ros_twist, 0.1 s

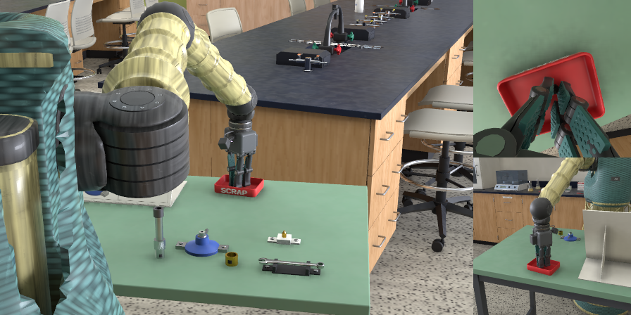R 970 -386 890, 0 1 -100, 83 56 1, 9. Camera -848 -328 1575, 95 -3 -32, -3 -100 0

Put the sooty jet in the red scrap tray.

twist: {linear: {x: 0.001, y: 0.004, z: -0.003}, angular: {x: 0.00, y: 0.00, z: 0.00}}
gripper: {position: 0.020}
